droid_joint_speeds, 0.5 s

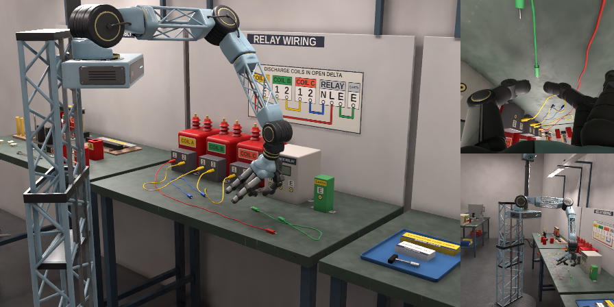R joints -42 87 -37 95 -87 -58 -80, 598 197 73, -20 29 -93, -89 -46 5, 22, tips 0 -24 158, 30 124 157, 0 21 160, -30 124 158. Torso joints 928. Base. Camera 459 -1898 763, 1 97 -24, 100 -1 0

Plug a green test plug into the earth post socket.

[-0.02, 0.14, 0.03, -0.14, 0.02, 0.02, -0.03, 0.85, 0.000, 0.000, 0.000, 0.000, 0.000, 0.000, 0.000, 0.000, 0.000, 0.000, 0.000, 0.000, 0.007, 0.000, 0.000, 0.000]
